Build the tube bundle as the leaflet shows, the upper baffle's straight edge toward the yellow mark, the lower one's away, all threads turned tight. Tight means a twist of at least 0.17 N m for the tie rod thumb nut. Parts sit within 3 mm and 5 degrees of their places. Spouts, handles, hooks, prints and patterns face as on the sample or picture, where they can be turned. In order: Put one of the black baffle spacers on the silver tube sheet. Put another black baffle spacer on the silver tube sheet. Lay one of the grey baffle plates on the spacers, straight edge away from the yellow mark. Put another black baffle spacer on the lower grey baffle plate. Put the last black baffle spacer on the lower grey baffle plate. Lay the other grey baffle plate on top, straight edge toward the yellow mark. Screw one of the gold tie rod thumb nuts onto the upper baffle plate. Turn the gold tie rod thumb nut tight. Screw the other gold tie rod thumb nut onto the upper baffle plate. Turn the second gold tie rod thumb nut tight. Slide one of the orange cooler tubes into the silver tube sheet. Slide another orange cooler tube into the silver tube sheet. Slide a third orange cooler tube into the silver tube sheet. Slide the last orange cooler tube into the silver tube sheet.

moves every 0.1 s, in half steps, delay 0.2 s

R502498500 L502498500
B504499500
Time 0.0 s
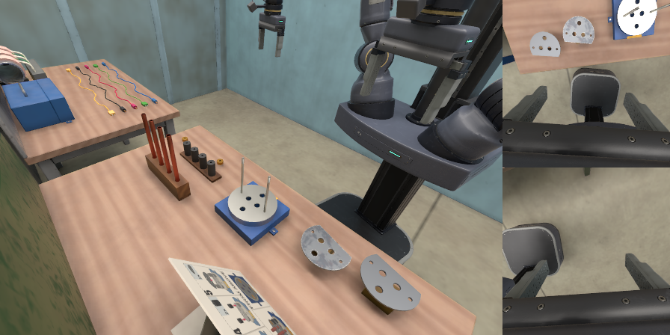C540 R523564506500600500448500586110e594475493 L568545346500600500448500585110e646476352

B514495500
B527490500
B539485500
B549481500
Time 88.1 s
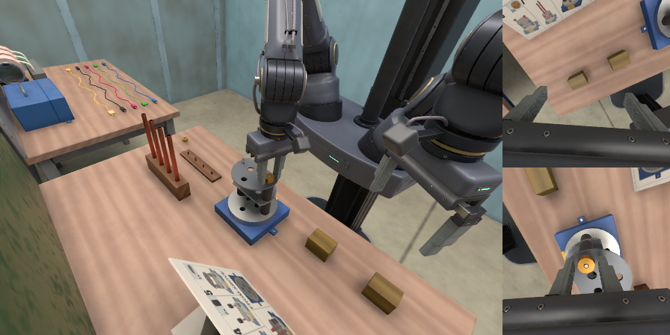C540 R518597352500600501419500441033e519493416 L563572306499600500481500598110e623475341

R502498502500390500500
R501500504500388500500
R499500504500386500500
R500498502500388500500
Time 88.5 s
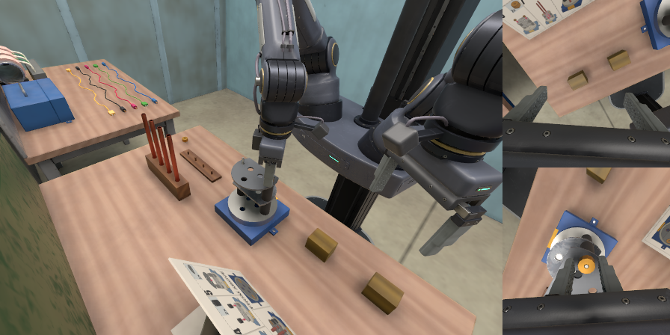C540 R518597352500600500490500401033e511497418 L563572306499600500481500598110e623475341

R500498502500386500500
R502498502500390500500
R502498502500424500500
R502500502500470498500
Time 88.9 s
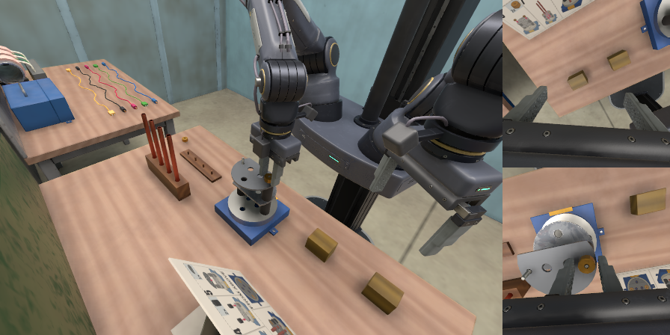C540 R518597352500600500575500433033e504503421 L563572306499600500481500598110e623475341

hold
R500500502498500500500
R500498502
hold
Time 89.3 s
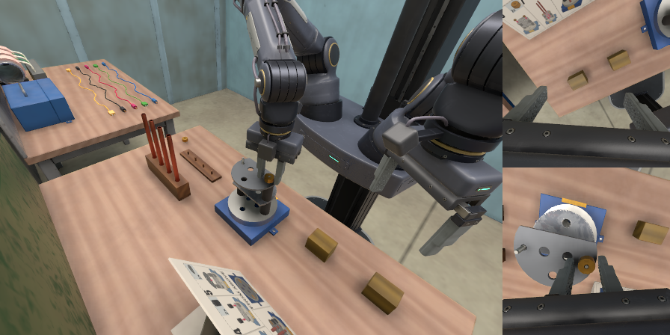C540 R518597352500600501588500453033e503504421 L563572306499600500481500598110e623475341

R502498502500502500467
hold
hold
hold
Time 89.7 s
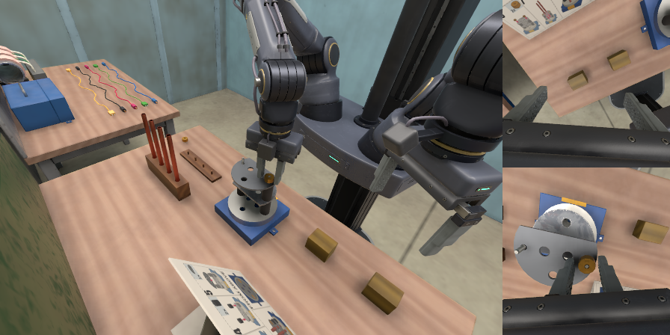C540 R518597352500600500588500452033e503504421 L563572306499600500481500598110e623475341

hold
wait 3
R500498502500502500500
R500500502500536500500
R500500502500582500500
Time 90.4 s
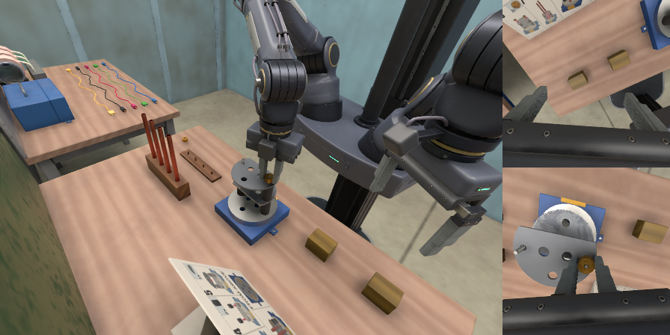C540 R518597352500600500588500452023e503504421 L563572306499600500481500598110e623475341

R500500502500608500500
R500500502502614500500
R499500504502614500500
R499500504502612500500
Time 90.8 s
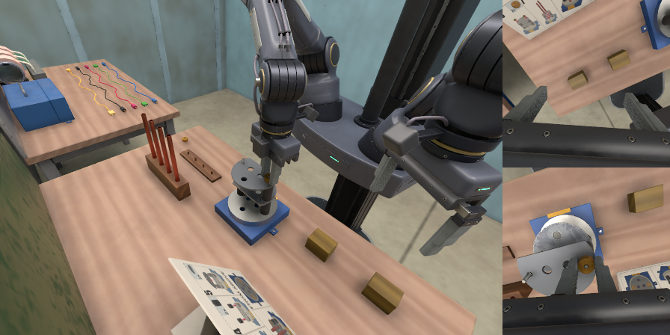C540 R518597352500600500545500411023e506501420 L564572306499600500481500598110e623475341

R499500504502616500500
R499500504502614500500
R499500504502612500500
R499500504502614500500
